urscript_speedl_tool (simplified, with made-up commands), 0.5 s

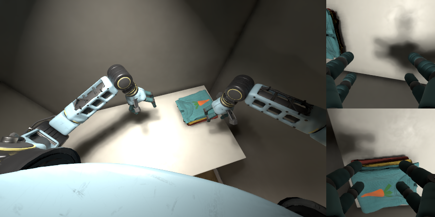R 248 552 278, -2 100 5, -97 0 -22, 53, tips 19 -35 131, 19 35 131, -19 33 131, -19 -35 131. L -92 537 323, 25 97 7, -93 26 -26, 79, tips 19 48 132, 19 -47 132, -19 -47 132, -19 48 131. Base. Camera 718, 0 87 50, 100 0 0

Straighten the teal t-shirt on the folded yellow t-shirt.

right: speedl(in_tool([-0.143, -0.034, 0.021, 0.00, -0.11, -0.08]), a=5)
right: rq_move(177)
right: set_thumb([0.000, 0.011, 0.000])
right: set_index([0.000, -0.016, 0.000])
right: set_middle([0.000, -0.015, 0.000])
right: set_ring([0.000, 0.016, 0.000])
left: speedl(in_tool([0.000, 0.000, 0.000, 0.00, 0.00, 0.00]), a=5)
left: rq_move(74)
left: set_thumb([0.000, 0.000, 0.000])
left: set_index([0.000, 0.000, 0.000])
left: set_middle([0.000, 0.000, 0.000])
left: set_ring([0.000, 0.000, 0.000])
set_base([0.000, 0.000, 0.000])
